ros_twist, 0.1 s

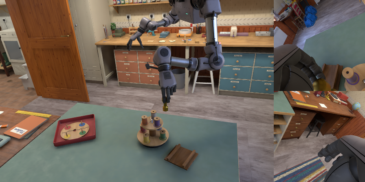R 350 -360 276, 0 0 -100, 100 0 0, 96, tips 15 -12 123, 26 105 124, 5 106 125, -16 106 122, -40 102 103. L 393 486 236, 0 0 -100, -15 -99 0, 25, tips 15 -27 124, 22 -66 125, 5 -66 125, -12 -43 56, -28 -39 52. Base. Camera 691 1377 763, -16 -88 -45, -97 22 -9

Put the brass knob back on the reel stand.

right_twist: {linear: {x: 0.000, y: 0.000, z: 0.000}, angular: {x: 0.00, y: 0.00, z: 0.00}}
right_gripper: {position: 0.096}
right_thumb: {thumb_x: 0.000, thumb_y: 0.000, thumb_z: 0.000}
right_index: {index_x: 0.000, index_y: 0.000, index_z: 0.000}
right_middle: {middle_x: 0.000, middle_y: 0.000, middle_z: 0.000}
right_ring: {ring_x: 0.000, ring_y: 0.000, ring_z: 0.000}
right_little: {little_x: 0.000, little_y: 0.000, little_z: 0.000}
left_twist: {linear: {x: 0.196, y: 0.003, z: -0.017}, angular: {x: 0.05, y: 0.00, z: 0.19}}
left_gripper: {position: 0.010}
left_thumb: {thumb_x: 0.000, thumb_y: 0.000, thumb_z: 0.000}
left_index: {index_x: 0.000, index_y: 0.000, index_z: 0.000}
left_middle: {middle_x: 0.000, middle_y: 0.000, middle_z: 0.000}
left_ring: {ring_x: 0.000, ring_y: 0.000, ring_z: 0.000}
left_little: {little_x: 0.000, little_y: 0.000, little_z: 0.000}
cmd_vel: {linear: {x: 0.000, y: 0.000}, angular: {z: 0.00}}
